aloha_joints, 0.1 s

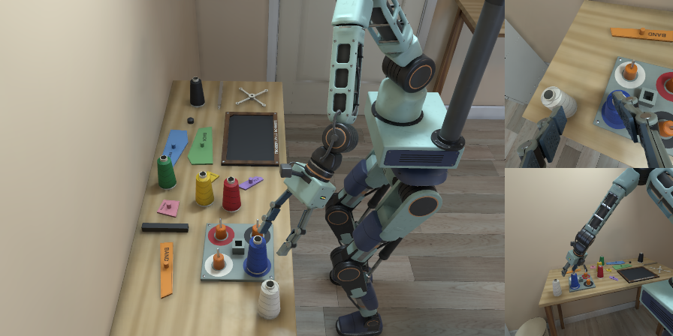R joints -25 33 38 120 -100 30 -72, 396 437 165, 48 33 -81, 56 -83 0, 68. Torso joints 391. Base. Camera 446 1174 1057, 1 -74 -67, -100 -1 1
[-0.430, 0.584, 0.658, 2.091, -1.748, 0.519, -1.249, 0.49, 0.391, 0.000, 0.000, 0.000]

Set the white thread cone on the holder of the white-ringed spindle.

[-0.494, 0.657, 0.655, 1.987, -1.707, 0.525, -1.349, 0.49, 0.391, 0.000, 0.000, 0.000]
